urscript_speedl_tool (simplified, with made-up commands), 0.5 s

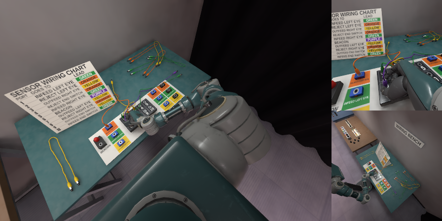R -233 651 237, -63 76 -16, -25 0 97, 12, tips 14 28 124, 15 66 125, 7 43 71, -10 40 63, -22 40 57. Base. Head -44 64. Camera 720, 0 90 44, 100 0 0

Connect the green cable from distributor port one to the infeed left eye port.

speedl(in_tool([-0.013, 0.007, -0.046, 0.02, -0.04, -0.03]), a=5)
rq_move(225)
set_thumb([0.000, 0.000, 0.000])
set_index([0.000, 0.000, 0.000])
set_middle([-0.002, 0.000, 0.006])
set_ring([0.000, -0.001, 0.002])
set_little([0.001, -0.002, 0.004])
set_base([0.000, 0.000, 0.000])
set_head([0.00, 0.00])
